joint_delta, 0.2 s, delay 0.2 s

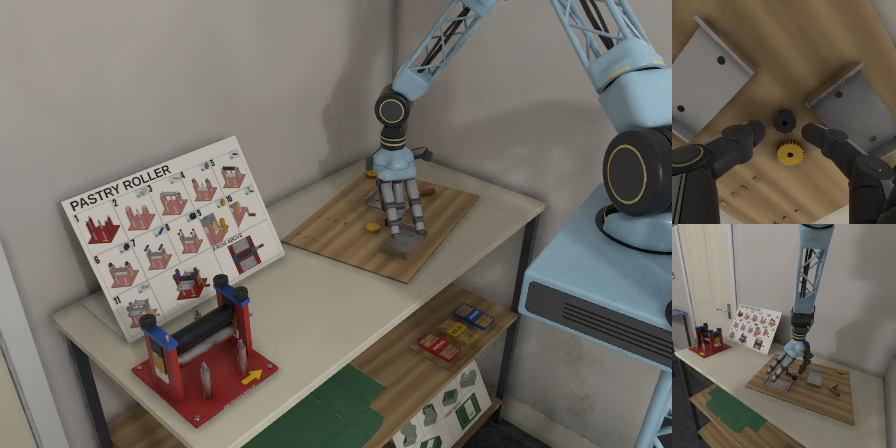R joints 40 50 31 110 -47 33 -118, 652 -168 903, 0 -1 -100, -78 62 0, 36, tips 0 -31 175, 30 124 157, 0 29 178, -30 125 157. Torso joints 614. Camera -66 1014 1707, 51 -68 -52, -80 -60 -1

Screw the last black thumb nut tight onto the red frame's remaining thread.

R487515484497488483512493t500504500i500499501m500496500r500500500
